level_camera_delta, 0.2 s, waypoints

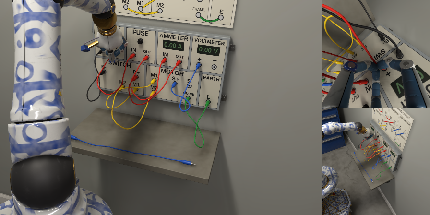R -154 365 1063, 3 80 60, -11 -59 80, 0, tips 0 -3 134, 10 4 133, -9 4 132. Base. Camera 1456, 2 47 88, 100 -5 0

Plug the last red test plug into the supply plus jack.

R502501507500500500500t500509494i490496494m508497494 B500500500
